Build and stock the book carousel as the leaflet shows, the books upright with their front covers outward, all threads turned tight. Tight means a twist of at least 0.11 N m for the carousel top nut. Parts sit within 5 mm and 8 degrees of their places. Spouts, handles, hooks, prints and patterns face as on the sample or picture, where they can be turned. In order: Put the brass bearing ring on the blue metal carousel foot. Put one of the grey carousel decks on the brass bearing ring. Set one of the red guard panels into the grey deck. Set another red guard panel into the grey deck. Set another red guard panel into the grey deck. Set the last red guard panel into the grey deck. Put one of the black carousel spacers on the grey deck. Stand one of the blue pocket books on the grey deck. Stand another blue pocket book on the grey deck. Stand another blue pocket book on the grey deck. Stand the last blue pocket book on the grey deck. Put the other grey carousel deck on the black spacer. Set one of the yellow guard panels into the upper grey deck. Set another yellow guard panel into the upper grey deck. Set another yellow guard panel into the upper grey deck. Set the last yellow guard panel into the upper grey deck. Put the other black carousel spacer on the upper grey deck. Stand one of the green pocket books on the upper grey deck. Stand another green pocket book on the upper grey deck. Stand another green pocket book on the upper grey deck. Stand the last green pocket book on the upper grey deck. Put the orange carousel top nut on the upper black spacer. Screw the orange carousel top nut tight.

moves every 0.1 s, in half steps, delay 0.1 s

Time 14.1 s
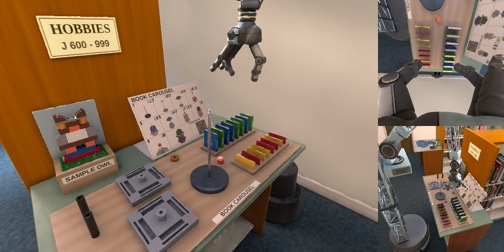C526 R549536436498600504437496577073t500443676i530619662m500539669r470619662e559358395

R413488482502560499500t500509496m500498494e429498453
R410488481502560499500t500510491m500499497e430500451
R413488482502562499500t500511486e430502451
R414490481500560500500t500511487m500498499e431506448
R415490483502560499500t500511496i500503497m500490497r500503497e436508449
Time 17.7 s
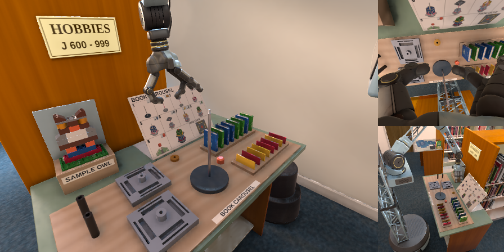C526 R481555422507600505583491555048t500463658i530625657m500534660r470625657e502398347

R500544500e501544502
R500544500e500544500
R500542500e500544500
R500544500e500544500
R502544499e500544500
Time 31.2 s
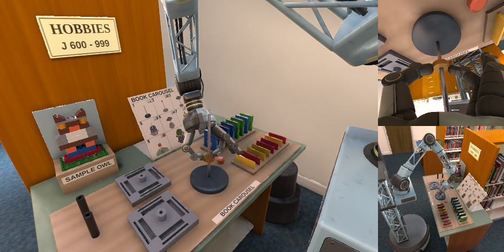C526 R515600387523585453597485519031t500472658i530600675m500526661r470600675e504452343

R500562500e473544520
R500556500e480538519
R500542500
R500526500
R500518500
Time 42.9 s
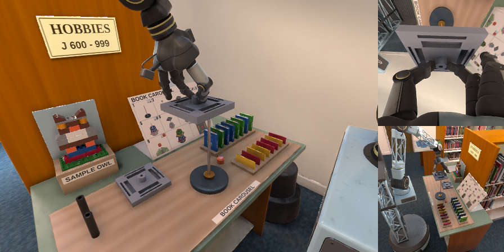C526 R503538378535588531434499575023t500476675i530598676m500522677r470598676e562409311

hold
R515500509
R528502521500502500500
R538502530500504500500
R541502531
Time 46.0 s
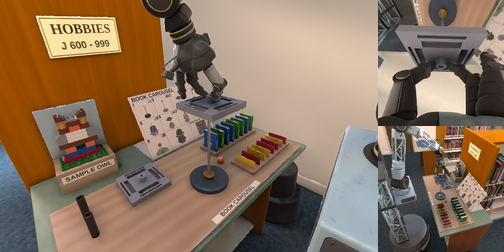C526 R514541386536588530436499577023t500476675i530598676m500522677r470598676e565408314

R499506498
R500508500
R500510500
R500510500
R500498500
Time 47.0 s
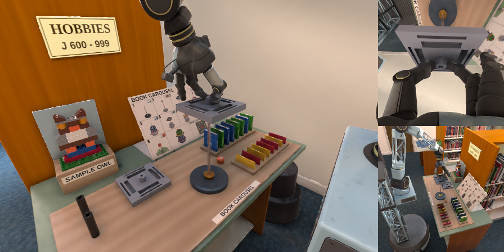C526 R514542386536588530436499577023t500476675i530598676m500522677r470598676e564408314

R500496500
R500492500
R500490500
R503492501
R503494503
R506496504
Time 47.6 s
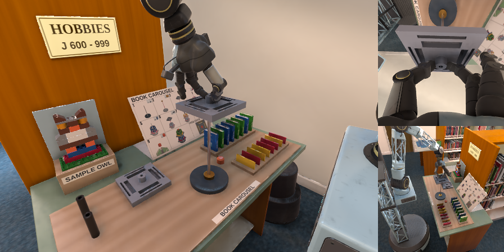C526 R514541386536588530436499577023t500476675i530598676m500522677r470598676e565408314

R506498504
R503502503
R501506502
R500508500
R500510500
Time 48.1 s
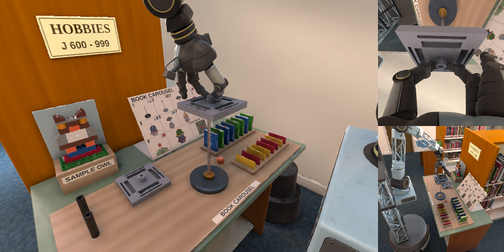C526 R515541387536588530436500577023t500476675i530598676m500522677r470598676e565408314

R500510500
R500498500
hold
hold
hold
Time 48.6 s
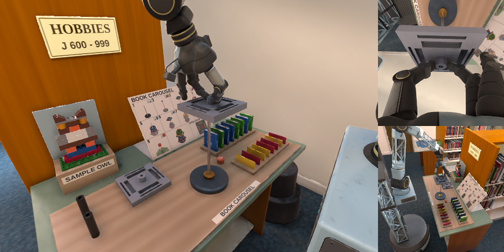C526 R515542387536588530436499577023t500476675i530598676m500522677r470598676e565408314

hold
hold
hold
R500494500
R500490500
R497490499
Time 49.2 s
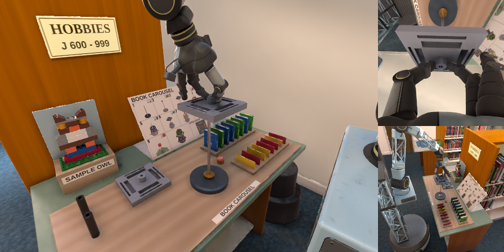C526 R515542387536588530436499577023t500476675i530598676m500522677r470598676e565408314

R496494500
R494498500
R496502500
R498506501
R500508500
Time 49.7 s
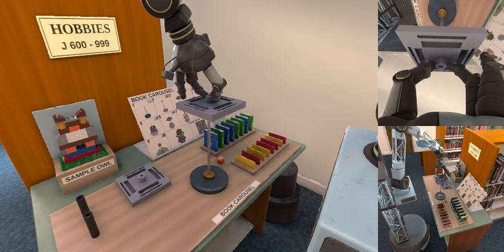C526 R514541387536588530436499577023t500476675i530598676m500522677r470598676e565408314

R500510500
R500510500
R500498500
hold
hold
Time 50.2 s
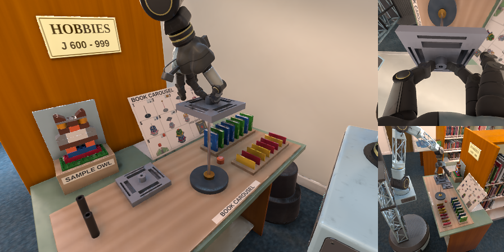C526 R514542387536588530436499577023t500476675i530598676m500522677r470598676e564408314

hold
hold
hold
R500496500
R500492500
R502490499
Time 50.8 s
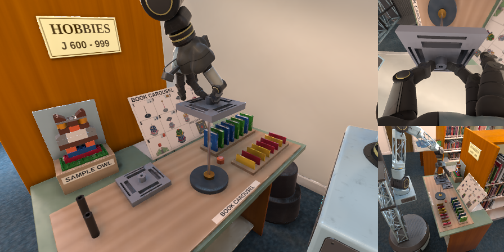C526 R514542387536588530436500577023t500476675i530598676m500522677r470598676e564408314

R503492497
R503494497
R503496497
R505500496
R505502496
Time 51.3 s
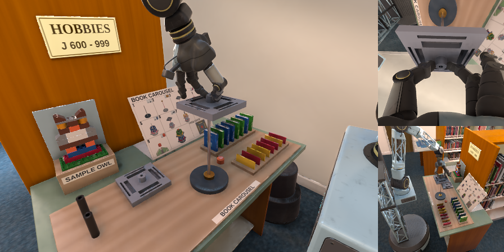C526 R514541386536588530436499577023t500476675i530598676m500522677r470598676e566408314

R501506497
R499508498
R499510498
R500510500
R500498500
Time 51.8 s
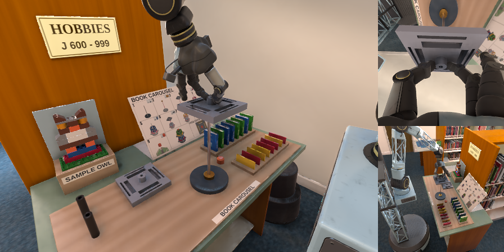C526 R515542386536588531436499577023t500476675i530598676m500522677r470598676e565408314

hold
hold
hold
hold
hold
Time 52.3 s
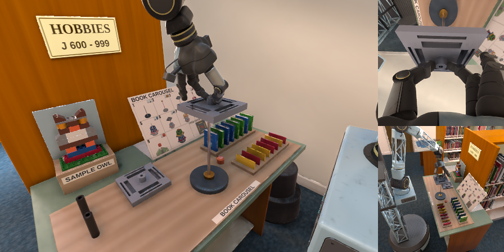C526 R515542385536588530436499577023t500476675i530598676m500522677r470598676e565408314

R500496500
R500492500
R501490502
R502492504
R502494504
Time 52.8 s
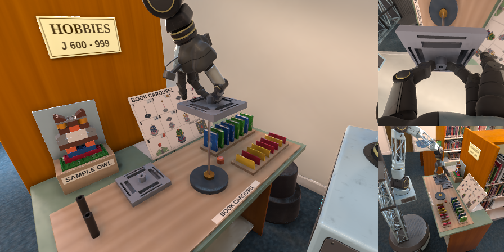C526 R515541386536588530436499577023t500476675i530598676m500522677r470598676e566408314

R502496506
R502498506
R502502506
R501506502
R502508499
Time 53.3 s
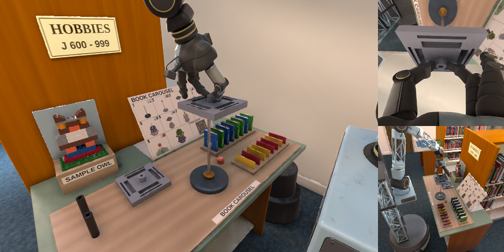C526 R515541387536588530436500577023t500476675i530598676m500522677r470598676e566408315

R500510500
R500510500
R500498500
hold
hold
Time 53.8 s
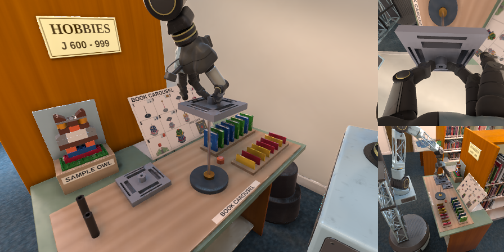C526 R516542387536588530436499577023t500476675i530598676m500522677r470598676e565408315

hold
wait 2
R500498500
R500494500
R500490500
R497490499
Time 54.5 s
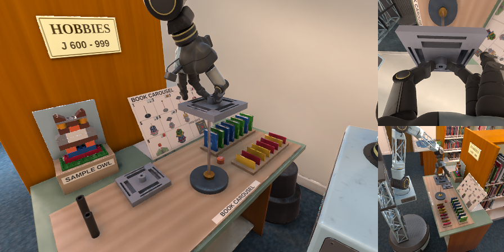C526 R516542387536588530436500577023t500476675i530598676m500522677r470598676e566408315

R497494497
R496496495
R496498495
R496498495
R494498496
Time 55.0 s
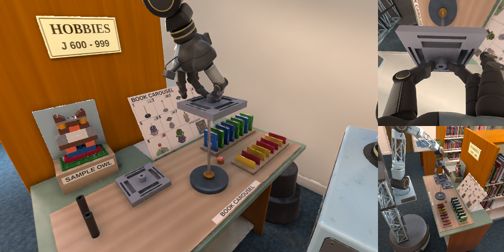C526 R515541386536588530436499577023t500476675i530598676m500522677r470598676e566408315

R494498496
R496498495
R498502496
R499504498
R500508500
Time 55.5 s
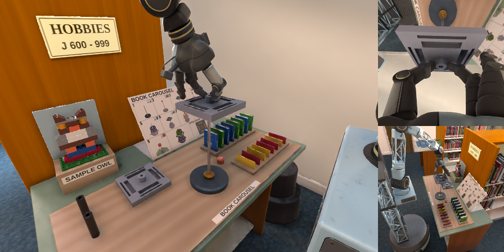C526 R514541385536588530436499577023t500476675i530598676m500522677r470598676e565408314

R500510500
R500510500
R500498500
hold
hold
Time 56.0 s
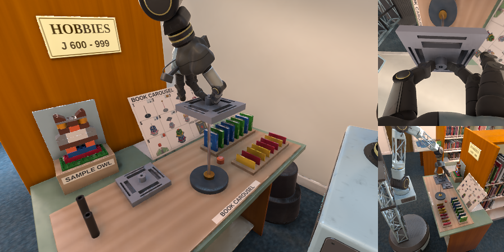C526 R514542385536588531436499577023t500476675i530598676m500522677r470598676e564408314

hold
hold
hold
hold
R499494498
R500490500
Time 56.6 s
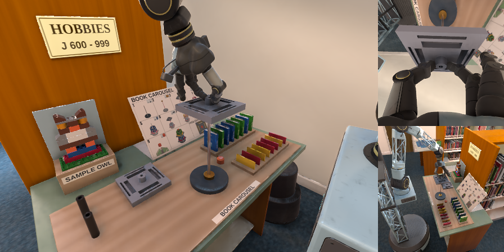C526 R514542385536588531436499577023t500476675i530598676m500522677r470598676e564408314

R501490502
R502494504
R502496506
R504496505
R504498505
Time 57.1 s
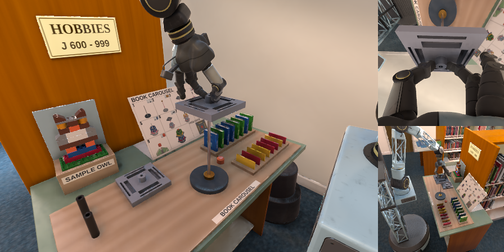C526 R514541386536588530436500577023t500476675i530598676m500522677r470598676e565408314

R504500505
R502502506
R502504504
R501506502
R500508500
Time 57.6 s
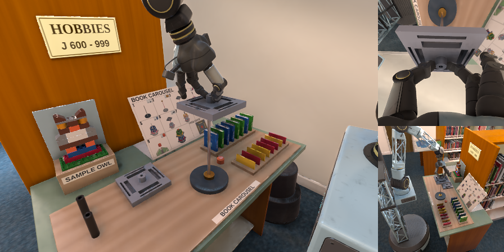C526 R515541387536588530436500577023t500476675i530598676m500522677r470598676e565408315

R500508500
R500498500
hold
hold
hold
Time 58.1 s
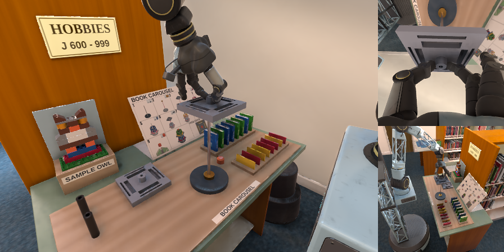C526 R515542387536588530436500577023t500476675i530598676m500522677r470598676e564408315

hold
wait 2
R500496500
R500492500
R501490497
R500492496
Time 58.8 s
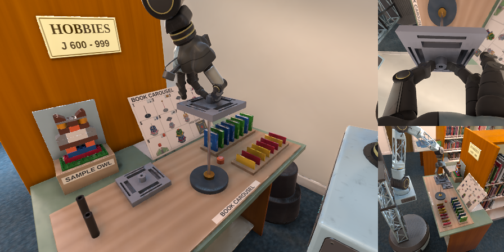C526 R515541387536588530436499577023t500476675i530598676m500522677r470598676e565408315

R500494494
R500496494
R500498494
R500500494
R500502496
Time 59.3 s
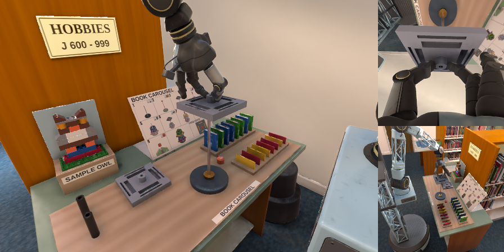C526 R515541386536588530436499577023t500476675i530598676m500522677r470598676e566407315

R500504496
R501506497
R500508500
R500510500
R500498500
